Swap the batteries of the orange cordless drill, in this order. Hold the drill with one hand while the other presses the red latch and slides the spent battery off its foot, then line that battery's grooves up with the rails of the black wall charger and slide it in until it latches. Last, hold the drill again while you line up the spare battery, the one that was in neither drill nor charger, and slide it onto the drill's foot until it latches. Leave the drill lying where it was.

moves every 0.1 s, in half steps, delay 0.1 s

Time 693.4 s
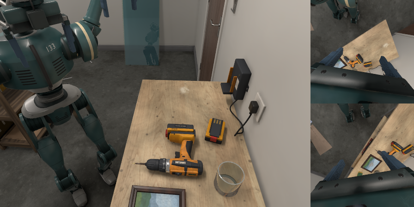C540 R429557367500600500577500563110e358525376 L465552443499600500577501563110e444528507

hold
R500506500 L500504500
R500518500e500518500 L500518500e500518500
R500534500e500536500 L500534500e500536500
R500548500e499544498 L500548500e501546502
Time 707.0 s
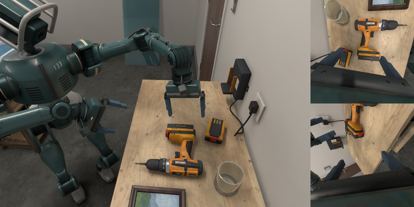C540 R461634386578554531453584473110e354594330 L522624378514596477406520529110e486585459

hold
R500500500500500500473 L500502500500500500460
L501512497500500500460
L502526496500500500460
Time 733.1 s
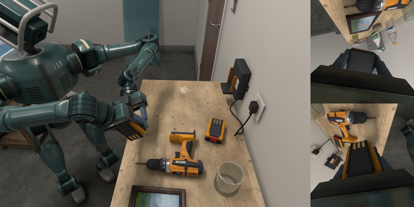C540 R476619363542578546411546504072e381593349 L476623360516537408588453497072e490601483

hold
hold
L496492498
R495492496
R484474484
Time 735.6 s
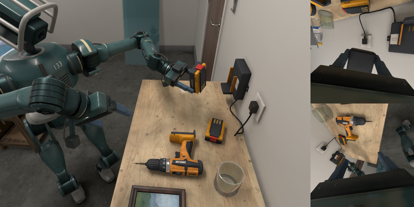C540 R466601352542578546411545504090e376584348 L544617420584521450554482582072e476611521

L580492583489464505500
L579490582488464503500
L577492578488466503500
L573492576489468505500
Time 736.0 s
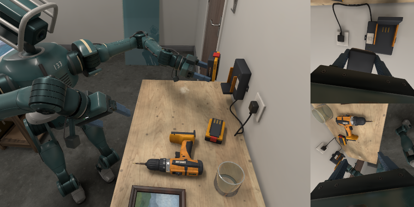C540 R466601352542578546411545504090e376584348 L561615438593522471531492595072e476611520

L565492567489472505500
L550494553492476503500
L532496534496484501500
L516496516497492499500
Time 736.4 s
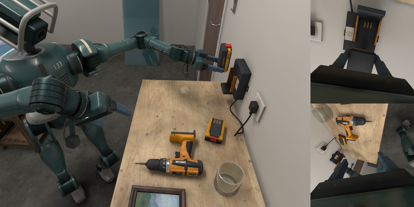C540 R466600352542578546411545504090e376584348 L575615451596524488512499599072e478611518

L504496507
hold
hold
hold
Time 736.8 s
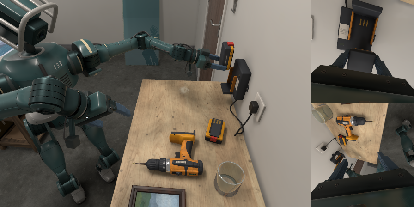C540 R466600352542578546411545504090e376584348 L576614452597524490510500599072e478610518

hold
hold
L499496498
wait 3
L507498496507500500500
L516498492516498499500
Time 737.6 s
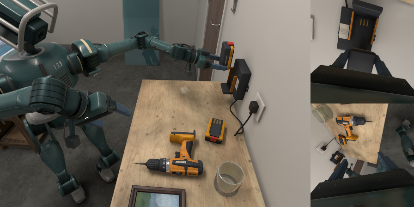C540 R466600352542578546411545504090e376584348 L576614452597524490510500599072e478610517

L524500486523498499500
L527504487526498499500
L519510489521498498500
L508516494512498499500
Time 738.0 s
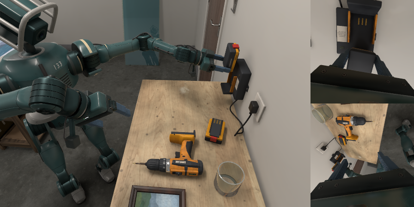C540 R466601352542578546411545504090e376584348 L581615449597525496509483598072e482611511

L503514493
L500508490497500499500
L498506489492500498500
L497506492488500501500
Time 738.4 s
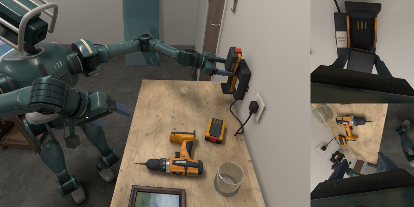C540 R466601352542578546411545504090e376584348 L582618448597525497508481598072e483611509

L498508497482502502500
L499510498478502503500
L499518498481502501500
L498524501487502499500
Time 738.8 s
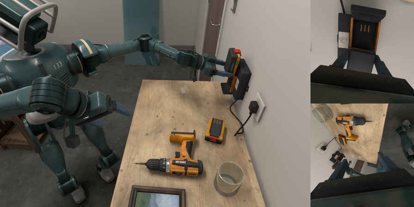C540 R466600352542578546411545504090e376584348 L582620448596527494508492599072e482611510

L498536501493502500500
L499542503
L499546503
L502546503
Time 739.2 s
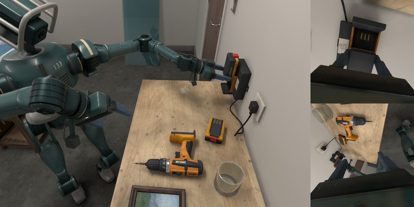C540 R466601352542578546411545504090e376584348 L582629448596526492509499600072e482613512

L503544501
L503540501
L503530501
L504522499
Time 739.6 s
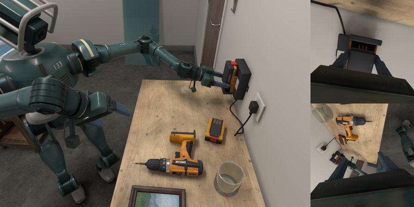C540 R466601352542578546411545504090e376584348 L583639449596527492509499600072e482614511

L504516499
L503512501
hold
hold
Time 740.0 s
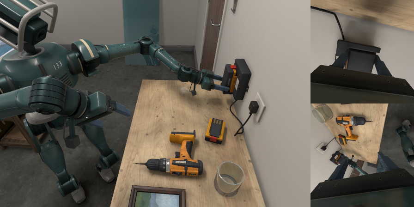C540 R466600352542578546411546504090e376584348 L583642448596526491509500600072e482615510

hold
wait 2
L503498501
L503494501
L500492500
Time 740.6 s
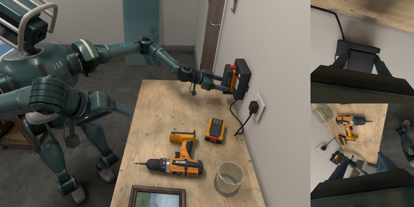C540 R466600352542578546411545504090e376584348 L583642449596526491509501600072e482614510

L500490500
hold
hold
L500490500504500499520
hold
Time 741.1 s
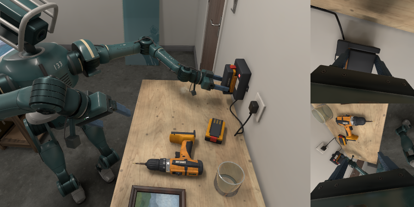C540 R466600352542578546411545504090e376584348 L583641448596526491509501600073e482614511

hold
hold
hold
hold
